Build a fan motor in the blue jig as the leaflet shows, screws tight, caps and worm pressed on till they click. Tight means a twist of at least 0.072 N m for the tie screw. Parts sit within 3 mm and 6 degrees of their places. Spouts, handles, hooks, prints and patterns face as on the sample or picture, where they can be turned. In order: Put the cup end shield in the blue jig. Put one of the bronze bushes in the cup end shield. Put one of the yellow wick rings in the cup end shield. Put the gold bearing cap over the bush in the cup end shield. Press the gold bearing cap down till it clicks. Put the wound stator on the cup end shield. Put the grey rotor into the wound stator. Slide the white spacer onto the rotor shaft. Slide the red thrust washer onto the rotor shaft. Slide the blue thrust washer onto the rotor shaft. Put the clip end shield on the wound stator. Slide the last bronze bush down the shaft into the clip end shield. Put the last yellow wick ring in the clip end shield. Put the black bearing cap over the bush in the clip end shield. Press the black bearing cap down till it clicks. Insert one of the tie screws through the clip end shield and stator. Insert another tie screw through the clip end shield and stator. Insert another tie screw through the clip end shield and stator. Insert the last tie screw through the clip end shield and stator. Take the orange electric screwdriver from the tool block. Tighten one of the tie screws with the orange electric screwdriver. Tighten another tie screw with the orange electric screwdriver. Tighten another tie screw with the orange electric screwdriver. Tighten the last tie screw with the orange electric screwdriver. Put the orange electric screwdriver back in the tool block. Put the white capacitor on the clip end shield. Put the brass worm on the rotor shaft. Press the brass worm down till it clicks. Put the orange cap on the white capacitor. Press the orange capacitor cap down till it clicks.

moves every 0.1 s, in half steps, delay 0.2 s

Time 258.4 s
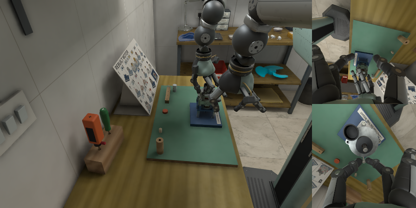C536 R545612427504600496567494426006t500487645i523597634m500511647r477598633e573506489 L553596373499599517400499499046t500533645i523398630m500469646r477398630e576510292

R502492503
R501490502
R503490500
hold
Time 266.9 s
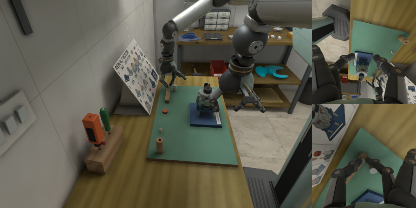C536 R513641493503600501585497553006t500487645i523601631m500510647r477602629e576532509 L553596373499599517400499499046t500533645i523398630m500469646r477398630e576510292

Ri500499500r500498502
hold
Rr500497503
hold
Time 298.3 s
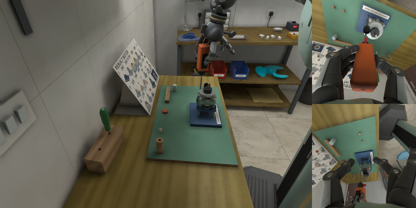C536 R568595491492595470597500474045t500467645i523602629m500530647r477602629e636511550 L548582443476597499511501401036t500529644i523480646m500476646r477476646e551480379

L499506496
hold
hold
hold
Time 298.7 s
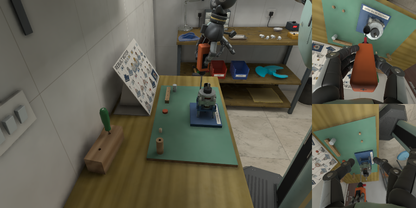C536 R568595491492595470597500474045t500467645i523602629m500530647r477602629e636511550 L548582443476597498512501401036t500529644i523480646m500476646r477477646e550480380

hold
hold
hold
L499506496500506500500
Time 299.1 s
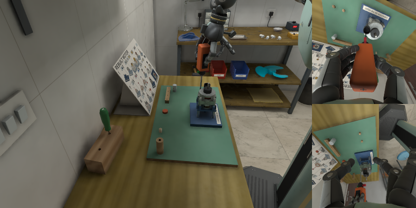C536 R568595491492595470597500474045t500467645i523602629m500530647r477602629e636511550 L548582443476597498513501401036t500529644i523480646m500475646r477477646e550480380

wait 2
L499504496
L500502497
L500498497
L500498497500504500500
L500496497500498500500
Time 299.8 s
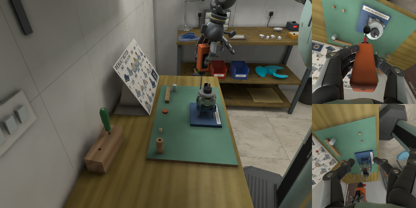C536 R568595491492595470597500474045t500467645i523602629m500530647r477602629e636511550 L547582443476597498513501401036t500529644i523480646m500476646r477477646e550480379

L500496497500492500500
L500494497501490502500
L500492497501490502500e506496508
L500490497500494500500e507492507
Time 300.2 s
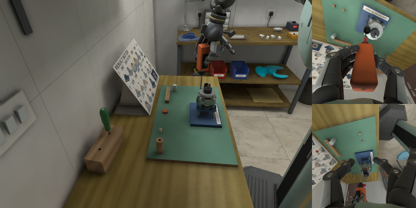C536 R568595491492595470597500474045t500467645i523602629m500530647r477602629e636511550 L547582442477597497518501402036t500529644i523480646m500476646r477476646e550480380

L502486499e507494503
L503480498
L503472493
L500460483501504502500
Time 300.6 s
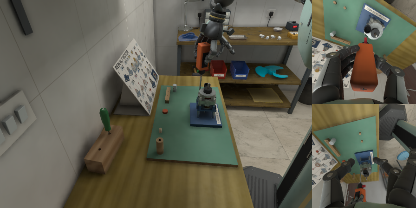C536 R568596491492595470597500474045t500467645i523602629m500530647r477602629e636511550 L547580443477597496522501402036t500529644i523480646m500476646r477476646e552478380

L498454470501508502500
L496470446500512500500
L494496429500514500500
L493518439502510499500e488512442
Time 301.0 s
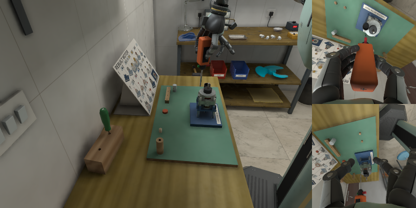C536 R568595491492595470597500474045t500467645i523602629m500530647r477602629e636511550 L547572438476597498518502402036t500529644i523480646m500476646r477476646e553475370

L496528459502506499500e488514469
L499526481e489514491
L502516496
L504506499
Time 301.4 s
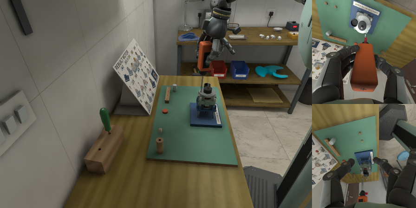C536 R568595490492595470597500474045t500467645i523602629m500530647r477602629e636510550 L545577427477597500511503401036t500529644i523481646m500476646r477476646e551477361

hold
hold
hold
hold
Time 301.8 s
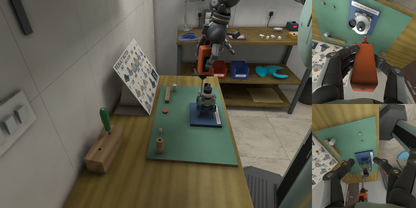C536 R568595491492595470597500474045t500467645i523602629m500530647r477602629e636511550 L545579427477597500511502401036t500529644i523480646m500476646r477476646e550478361

hold
hold
L503500500
L504502499
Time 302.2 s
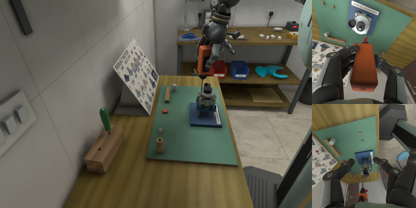C536 R568595491492595470597500474045t500467645i523602629m500530647r477602629e636511550 L545579427477597500511502401036t500529644i523481646m500476646r477476646e550478361

L503502498
L503502498
hold
hold
